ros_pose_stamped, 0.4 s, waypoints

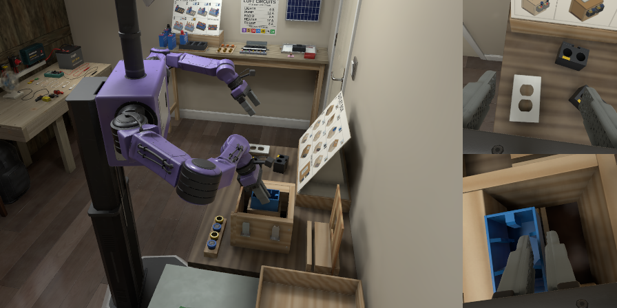R 467 -186 150, 49 -12 -86, -23 -97 0, 18. L 481 337 238, 61 -20 -77, -31 -95 0, 94. Base. Camera 300 -1140 934, 5 84 -54, 100 -5 1
right_pose: {position: {x: 0.4671, y: -0.1857, z: 0.1496}, orientation: {x: 0.959, y: -0.111, z: 0.259, w: 0.032}}
right_gripper: {position: 0.0177}
left_pose: {position: {x: 0.4806, y: 0.3371, z: 0.2380}, orientation: {x: 0.928, y: -0.149, z: 0.338, w: 0.052}}
left_gripper: {position: 0.0940}
base: {forward: 0.0000, left: 0.0000, turn_left: 0.000}

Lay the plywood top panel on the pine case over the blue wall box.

right_pose: {position: {x: 0.4688, y: -0.1869, z: 0.1704}, orientation: {x: 0.960, y: -0.112, z: 0.257, w: 0.029}}
left_pose: {position: {x: 0.4809, y: 0.3364, z: 0.2380}, orientation: {x: 0.928, y: -0.149, z: 0.338, w: 0.052}}
base: {forward: 0.0000, left: 0.0000, turn_left: 0.001}
